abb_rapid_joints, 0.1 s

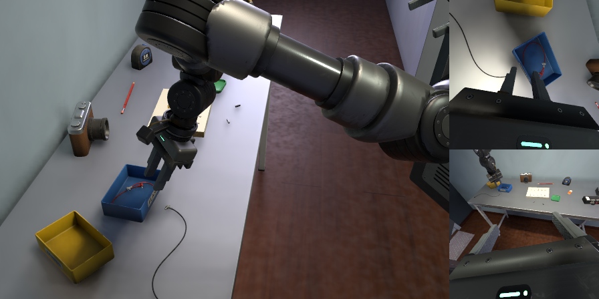R joints 77 46 -39 141 -62 1 -73, 423 -83 307, 27 87 -42, 96 -24 13, 110. L joints -33 125 5 120 -60 -11 57, 396 586 84, 10 39 -91, 97 14 17, 31. Torso joints 625. Camera -326 758 729, 72 -33 -62, -41 -91 0
T_ROB_R: MoveAbsJ [76.6,46.3,-39.0,140.6,-62.3,1.4,-73.0], vmax, fine, tool0;
T_ROB_R: g_MoveTo 110.0;
T_ROB_L: MoveAbsJ [-33.2,125.0,5.2,120.1,-60.4,-10.6,56.6], vmax, fine, tool0;
T_ROB_L: g_MoveTo 31.3;
Set_torso [625.0];

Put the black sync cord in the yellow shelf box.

T_ROB_L: MoveAbsJ [-30.8,123.8,3.3,123.7,-59.8,-14.7,47.3], vmax, fine, tool0;
